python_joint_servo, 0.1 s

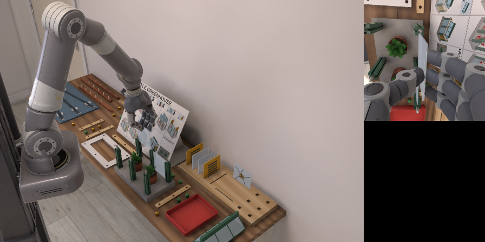R joints -9 17 27 127 -27 36 17, 437 241 1062, 12 5 -99, 92 38 13, 0, tips 0 -11 176, 30 10 178, 0 10 178, -30 10 178. Torso joints 876. Camera 222 -1130 2026, 23 79 -57, 96 -29 -2
arm.servo_j([-0.160, 0.297, 0.466, 2.220, -0.470, 0.632, 0.299])
arm.gripper.move(0.000)
arm.move_thumb(0.000, -0.011, 0.176)
arm.move_index(0.030, 0.010, 0.178)
arm.move_middle(0.000, 0.010, 0.178)
arm.move_ring(-0.030, 0.010, 0.178)
torso.move(0.876)

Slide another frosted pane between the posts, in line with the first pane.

arm.servo_j([-0.186, 0.337, 0.438, 2.227, -0.498, 0.583, 0.349])
arm.move_thumb(0.000, 0.003, 0.170)
arm.move_index(0.030, 0.004, 0.176)
arm.move_middle(0.000, 0.001, 0.175)
arm.move_ring(-0.030, 0.004, 0.176)
